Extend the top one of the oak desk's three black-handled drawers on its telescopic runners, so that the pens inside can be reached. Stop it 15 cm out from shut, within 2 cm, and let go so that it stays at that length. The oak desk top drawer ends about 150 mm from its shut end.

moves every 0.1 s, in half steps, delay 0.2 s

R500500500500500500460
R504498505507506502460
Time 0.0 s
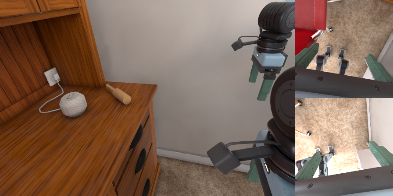C532 R584573368500600500529500596110e660508381 L539577280499600500528500596110e542510204

R508492516521514505460
R512488521527520509460
R515486522526520511472
R514486525520518514500
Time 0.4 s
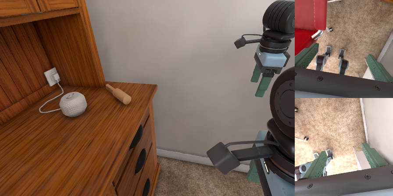C532 R586572371497599513537489592066e662507380 L539577280499600500528500596110e542510204

R512486525517516515500
R509486524513516516500
R507488523509514518500
R499490520506514521500
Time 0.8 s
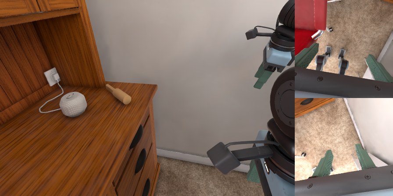C532 R589568376488596527551483584052e670513381 L539577280499600500528500596110e542510204

R492494518504514522500
R482498514501512523500
R474502510497510525500
R465506505495510526500
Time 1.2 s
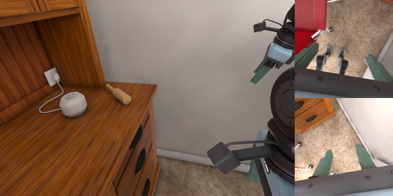C532 R587567380475592531561490578052e675525383 L539577280499600500528500596110e542510204

R458510502493512526500
R445518498489512528500
R436522495488512529500
R427528490486510529500
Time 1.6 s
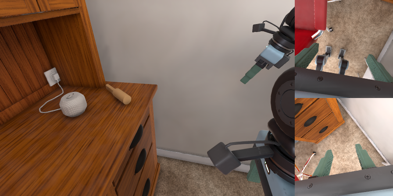C532 R578569380460587528568507573052e674529384 L539577280499600500528500596110e542510204

R421534486485510532500
R414538482485512532500
R410542479484512530500
R407548476482512531500e443596481
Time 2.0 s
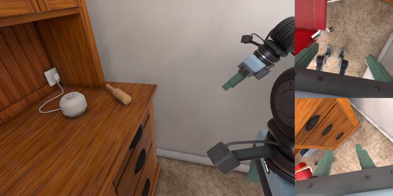C532 R561577377443579523569531565052e664552385 L539577280499600500528500596110e542510204

R405550477483514533500e449588475
R407552476481514533500
R407554476481514533500
R411556477480514531500
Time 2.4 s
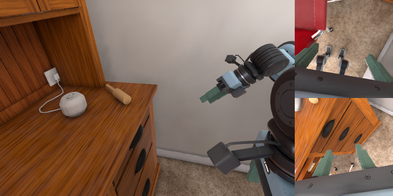C532 R541587372428567519565555552052e652572379 L539577280499600500528500596110e542510204

R414558478482514531500
R419556480483514533500
R426554482483514533500
R434550485484514530500
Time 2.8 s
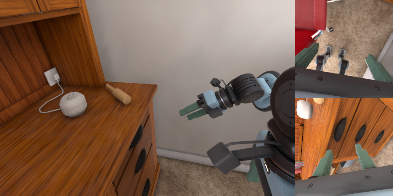C532 R522599367416552518555575537052e642591366 L539577280499600500528500596110e542510204

R440546489484516530500
R448540493486516531500
R456538491488516530500
R464532495490514530500
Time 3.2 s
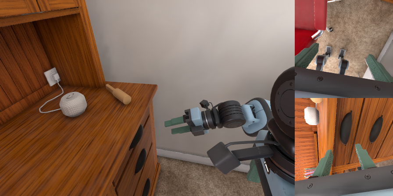C532 R508609364409534523539589522052e634604350 L539577280499600500528500596110e542510204

R471526498492514529500
R483518500495512519500
R493508498497506510500
hold
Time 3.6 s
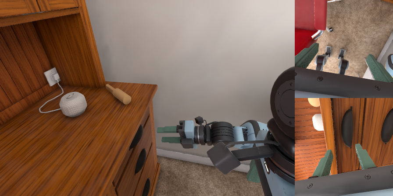C532 R502615363406519529523596513052e629612333 L539577280499600500528500596110e542510204

R501502502500500500500
hold
R494504507498500501500
R484510515494500507500
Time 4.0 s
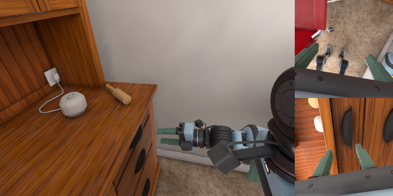C532 R502615363406517530522597512052e629612331 L539577280499600500528500596110e542510204

R471518524489502511500
R458524529488502513500
R449522535488502513500
R445524536488502513500
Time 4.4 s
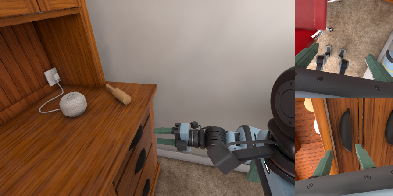C532 R496619367405513530515599506052e622610331 L539577280499600500528500596110e542510204

R443518531489502511500
R445510524
R455504516498500501500
R466502511
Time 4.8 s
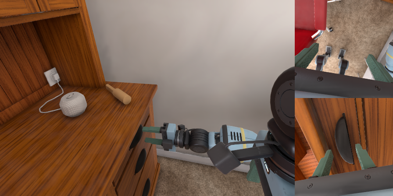C532 R484622374405507530507600499052e606600332 L539577280499600500528500596110e542510204

R478502509
hold
hold
hold
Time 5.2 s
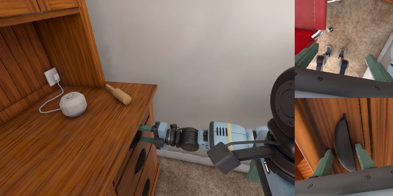C532 R478623376405507530507600498052e598592333 L539577280499600500528500596110e542510204

R500500500500500500460
R500500500500500500460
R500500500500500500460
R500500500500500500466
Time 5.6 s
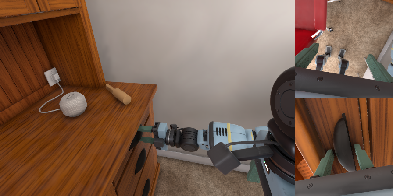C532 R478623376405508530507600498034e598592333 L539577280499600500528500596110e542510204

hold
R508500499
R523500493
R542500488
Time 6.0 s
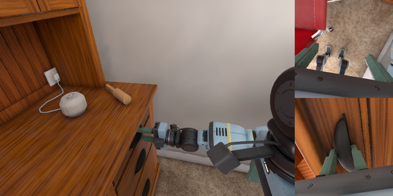C532 R479623376405506530506600499033e599593332 L538577280499600500528500596110e542510204

R562500482
R573500478
R583500476
R587500475
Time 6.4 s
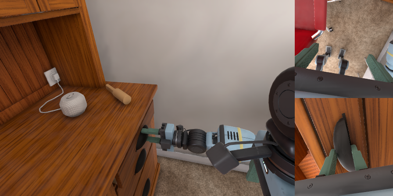C532 R489623373405507530506600499033e613605331 L538577280499600500528500596110e542510204

R587500475
R583500476
R576500479e581526494
R564500482e568518497
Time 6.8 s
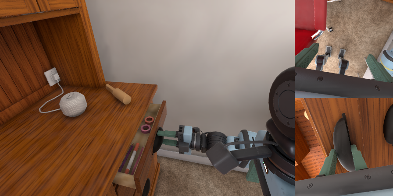C532 R505623368405506530506600499033e631614327 L538577280499600500528500596110e542510204

R552500486e555512498
R537500490e537506501
hold
hold
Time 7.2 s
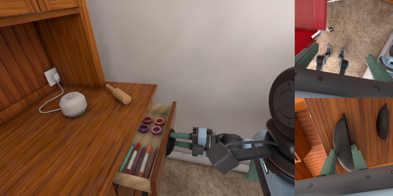C532 R514623365405506530506600499033e641617326 L538577280499600500528500596110e542510204

R502498499500500500500
hold
hold
hold
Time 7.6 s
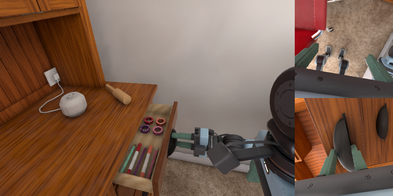C532 R515623365405505530505600499033e641617326 L539577280499600500528500596110e542510204

hold
R500500500500500500500
hold
hold
hold
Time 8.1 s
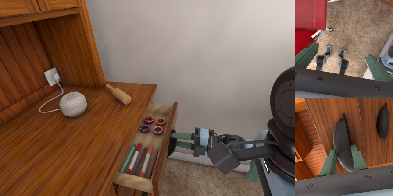C532 R515623365405505530505600499033e641617325 L539577280499600500528500596110e542510204

R502500499499500498519
R506500500499500496500
R510502498498500494500
hold
R504500499499500498500
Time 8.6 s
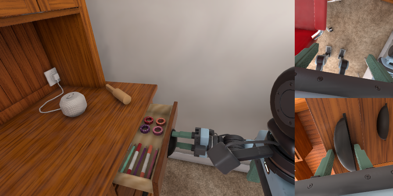C532 R516622365405506530506600499052e642617326 L539577280499600500528500596110e542510204

R510500498
R521500494
R537500490
R548500486
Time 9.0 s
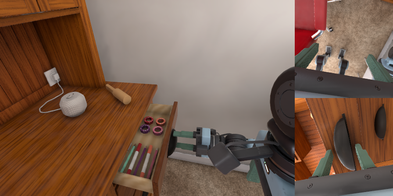C532 R518623364405507530507600498052e645618326 L539577280499600500528500596110e542510204

R554500485
R551500487
R539500489
R525500492
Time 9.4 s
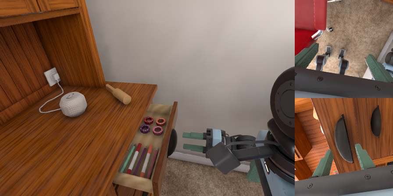C532 R528622361405508530507600498052e656619323 L539577280499600500528500596110e542510204

R511500496
hold
hold
hold
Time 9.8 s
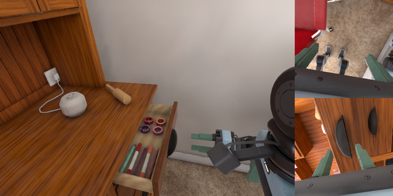C532 R533623360405507530507600498052e659619322 L539577280499600500528500596110e542510204

hold
hold
hold
hold
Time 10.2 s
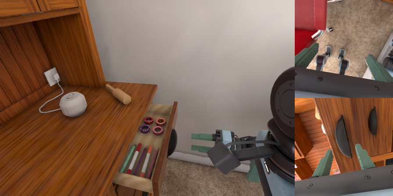C532 R533623360405507530507600498052e659619322 L539577280499600500528500596110e542510204

hold
hold
hold
hold
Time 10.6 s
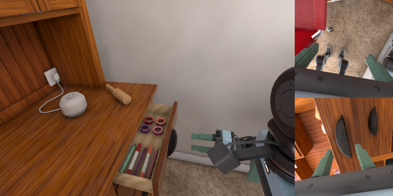C532 R533623360405507530507600498052e659619322 L539577280499600500528500596110e542510204

done
